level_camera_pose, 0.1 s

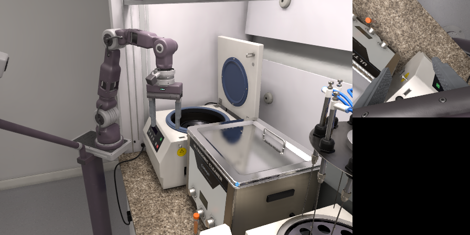R -35 369 785, 1 100 -3, -97 2 24, 75. Camera 705, 0 40 92, 100 -1 0
R491592446501600497403502524075

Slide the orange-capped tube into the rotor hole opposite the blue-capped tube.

R488593440505600500406505532048
